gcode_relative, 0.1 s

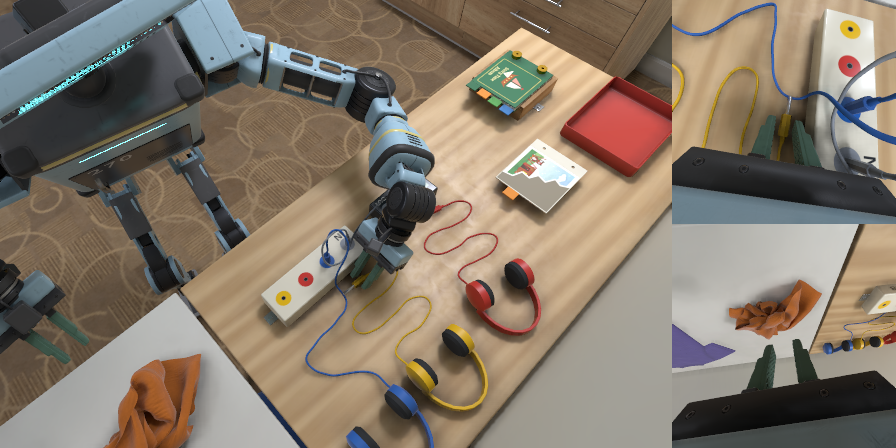R 478 -218 200, 55 20 -81, -34 94 0, 25. L 573 281 22, 8 -57 -82, -99 -14 -1, 25. Base. Camera 874 49 902, -43 25 -86, 54 84 -3

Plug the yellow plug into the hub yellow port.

T2 G91 G1 X-0.2 Y0.0 Z-1.2
